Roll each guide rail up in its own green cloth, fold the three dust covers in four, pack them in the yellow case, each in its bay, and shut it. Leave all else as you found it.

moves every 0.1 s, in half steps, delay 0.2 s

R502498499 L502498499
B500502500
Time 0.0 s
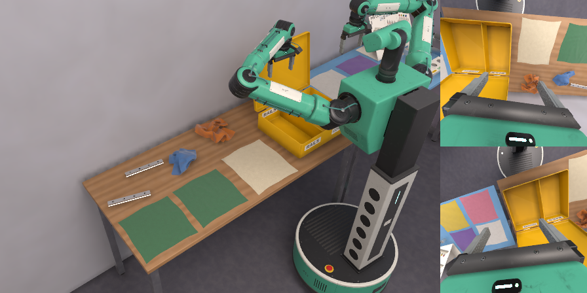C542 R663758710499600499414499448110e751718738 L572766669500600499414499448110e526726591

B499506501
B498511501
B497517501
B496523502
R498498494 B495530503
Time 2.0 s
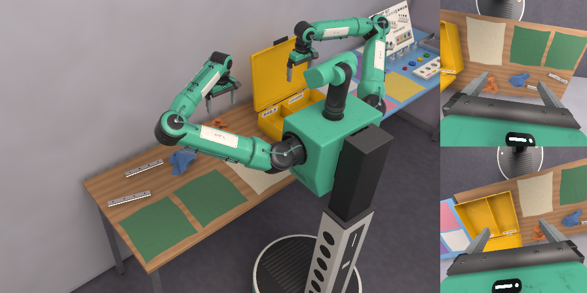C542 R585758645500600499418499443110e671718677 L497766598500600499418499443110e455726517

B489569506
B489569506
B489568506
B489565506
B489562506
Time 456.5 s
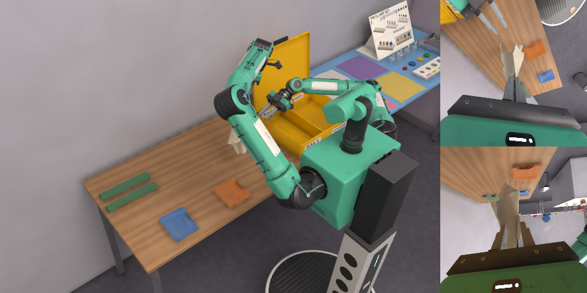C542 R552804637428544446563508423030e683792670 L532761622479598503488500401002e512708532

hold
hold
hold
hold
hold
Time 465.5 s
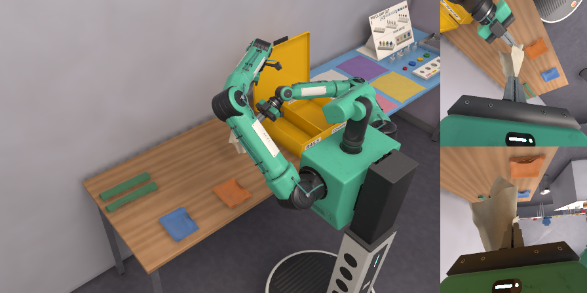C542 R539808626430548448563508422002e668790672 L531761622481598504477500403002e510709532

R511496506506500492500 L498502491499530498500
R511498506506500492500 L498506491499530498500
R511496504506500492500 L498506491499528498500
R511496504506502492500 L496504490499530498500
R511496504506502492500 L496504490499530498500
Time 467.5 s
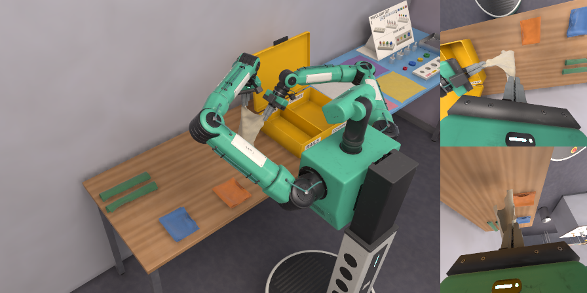C542 R553804633450579464563504422002e671769671 L528771613497599510403499477002e491725523

R517490501506502489500 L498514486499528498500
R520490501506500489500 L500514484499528498500
R520490501506500489500 L501514486497528500500
R521490500508502488500 L502514487497530500500e493512501
R520490498509502486500 L504516486498528501500
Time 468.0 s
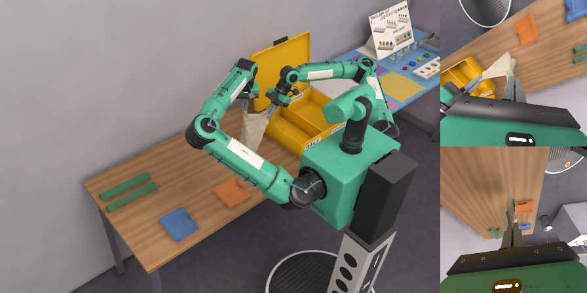C542 R558802634459586470562502422002e671763670 L527776610500600508400500504002e486731522

R520490498509500486500 L504516483497528503500
R521488500509500486500 L504516483497530503500
R521488500511502485500 L504516486498528501500
R523486499511502485500e491468492 L505516485498528501500
R524486497511502485500 L505516482498528501500
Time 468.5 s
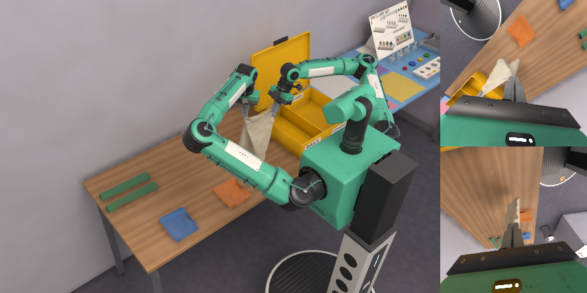C542 R564799634470593478562501421002e669757669 L528780606501600505405499532002e484734521

R524486494511500485500 L507516481497530503500
R524486494511500485500 L507518481496530501500
R526486496511502485500 L507518483497528500500
R526484496511502485500 L508518482498528501500e496510498
R526484493511502485500 L510518481497528503500
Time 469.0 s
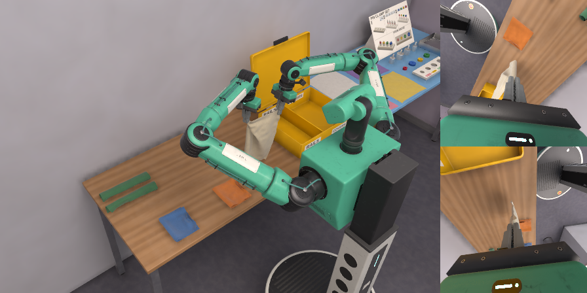C542 R570796633483598488561501421002e667749666 L530786602501600502418500557002e481739521

R527482492511502485500 L510518481497528503500
R526482493510502484500 L510518481498528501500
R524484494508500485500 L510518481498528501500
R516490494506500492500 L505510488498518501500
hold
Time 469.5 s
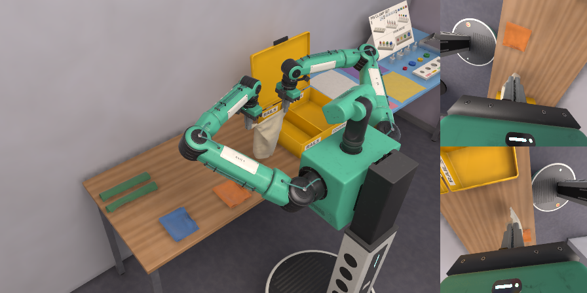C542 R577792632498600498560500420002e665743664 L532791597500600501436500577002e480742520

hold
hold
hold
hold
hold
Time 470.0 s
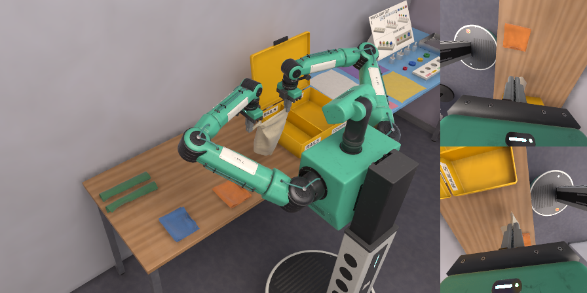C542 R578791632500600500560500420002e665742664 L532792596500600500441500581002e480742520

hold
hold
hold
hold
hold
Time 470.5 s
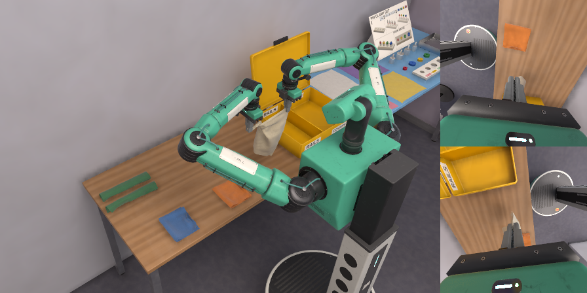C542 R578791632500600500560500420002e665742664 L532792596500600500441500581002e480742520

hold
hold
hold
hold
hold
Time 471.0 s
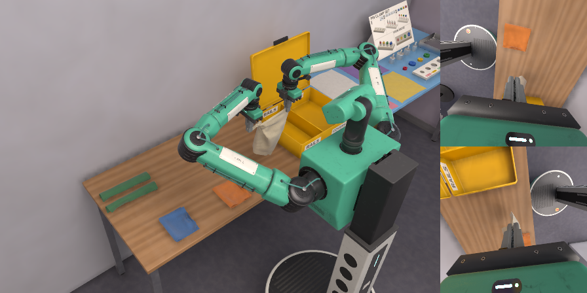C542 R578791632500600500560500420002e665742664 L532792596500600500441500581002e480742520

hold
hold
R492480499500500497500e486486493 L501502504506498492500
R483462499502500496500 L501506510514498482500
R476456497505500496500 L498508510517498477500
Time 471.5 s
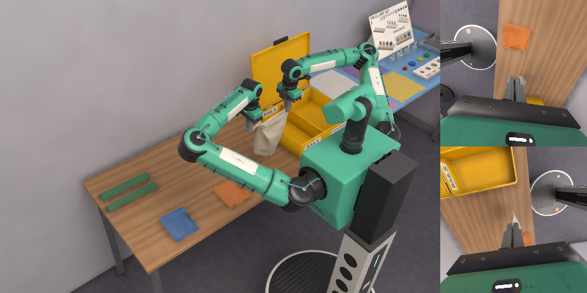C542 R578789632501600500560500420002e664741663 L533792597503600502440500580002e479743519

R473458497503500497500 L501508513519500476500
R473460497503500497500 L505510514517500477500e482534473
R476462500503500497500 L506510516517500477500
R477462499503500497500 L503510516517500477500
R473464497502500496500 L505512517518500478500
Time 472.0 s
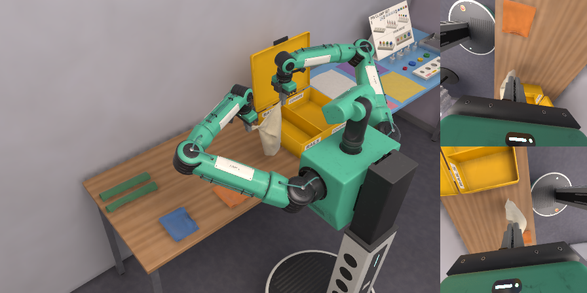C542 R571779632504600503560500420002e655734659 L533795601522596516440500580002e474753511

R468464497503500495500 L504516520518498478500
R466464498505500496500e456476475 L504520523519498476500
R462464496505500496500 L507524526519500476500
R461462495505500496500 L508526527519500476500e492546491
R462466496505500496500e451472466 L510528529519500476500
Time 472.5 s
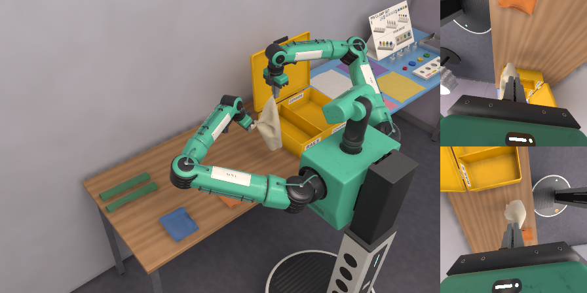C542 R562769631508600506560500420002e644728653 L534800607542585532439500579002e470766506

R466472498506500495500e459464459 L508526527519500476500
R475478498506500495500e467470462 L509518522519500476500
R484484500503500495500e475480471 L506510516518500478510
R494490502 L502504509514500485508
R500496503502500499500 L501500502508500491508
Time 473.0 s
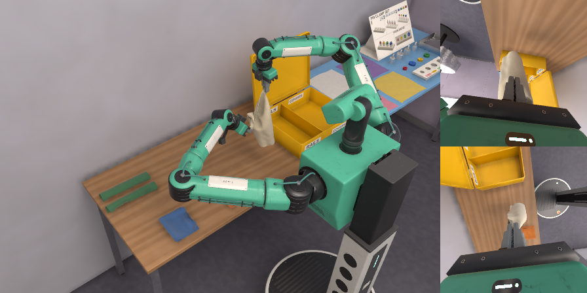C542 R552762631514599510560500420002e634720643 L535807614560566545439500580004e468779502

L502498499505500493500
R504498502 L497496497505500493514
L493498495505500493500
R501498502502500499500 L489498494506500495500
R500498503e491496492 L479498492506500492500
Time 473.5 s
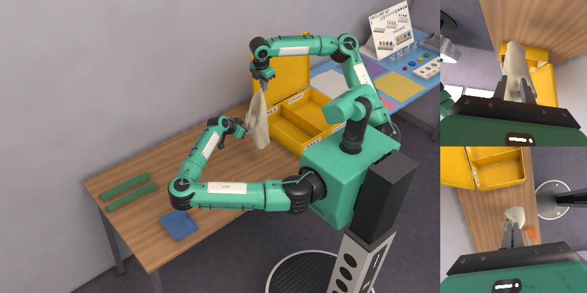C542 R551761631515598511560500420002e633720643 L534807614565557550439500580030e468783499

R500500503502500499500e494490487 L468498488508500491500
R500498506502500499500e494490487 L454498484508500491500
R500496506502500499500e492492488 L447498483508500491500
Re492496494 L467498489
R503500500 L492498497
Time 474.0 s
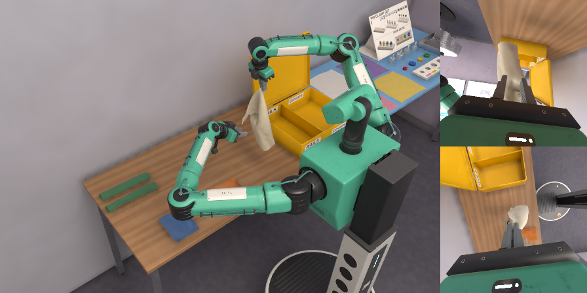C542 R550761633516598512560500420002e633717639 L524807611570548553439500579030e469789490

hold
hold
hold
hold
hold
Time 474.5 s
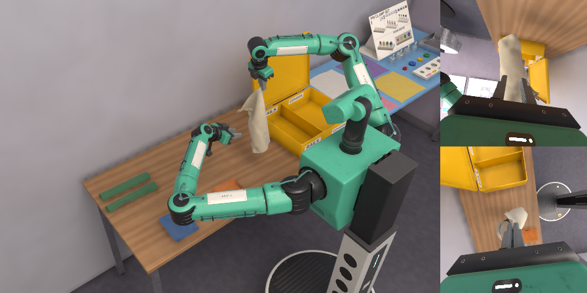C542 R550761633517598512560500420002e633717639 L522807610570546554439500580030e469789489

R506498500 L504500502
hold
L506498500
hold
hold
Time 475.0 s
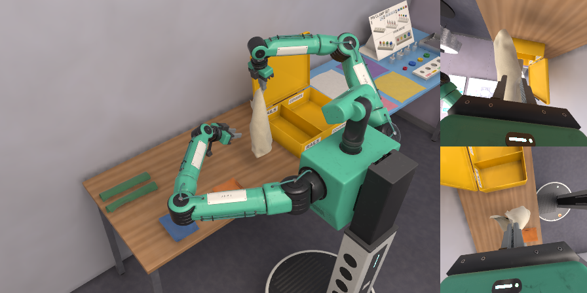C542 R550761633517598512560500420002e633717639 L522808610570546554439500579030e469789489

hold
hold
hold
hold
hold
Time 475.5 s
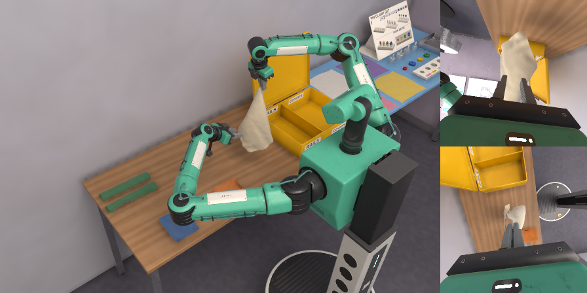C542 R550761633517598512560500420002e633717639 L522807610570546554439500579030e469789489

hold
hold
hold
hold
hold
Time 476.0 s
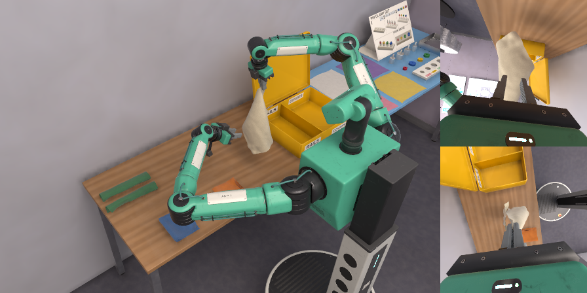C542 R550761633517598512560500420002e633717639 L522807610570546554439500579030e469789489

hold
hold
hold
hold
hold
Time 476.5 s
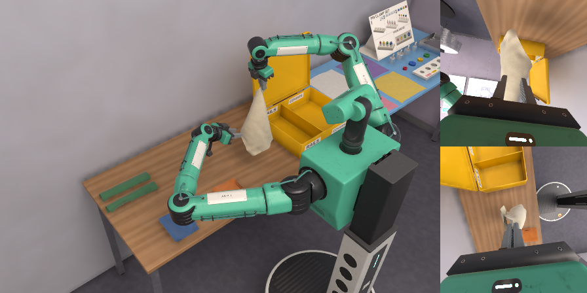C542 R550761633517598512560500420002e633717639 L522807610570546554439500579030e469789489

hold
hold
hold
hold
hold
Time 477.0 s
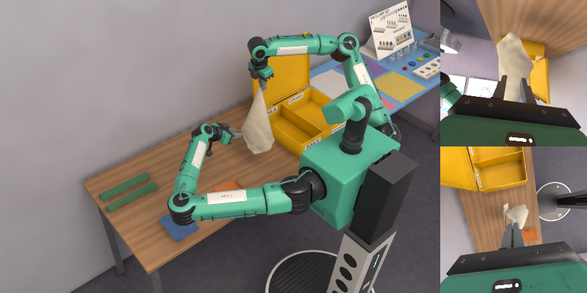C542 R550761633517598512560500420002e633717639 L522807610570546554439500579030e469789489

hold
hold
hold
hold
hold
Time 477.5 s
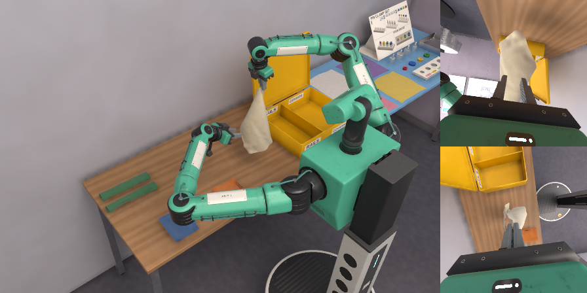C542 R550761633517598512560500420002e633717639 L522807610570546554439500579030e469789489

hold
hold
hold
hold
hold
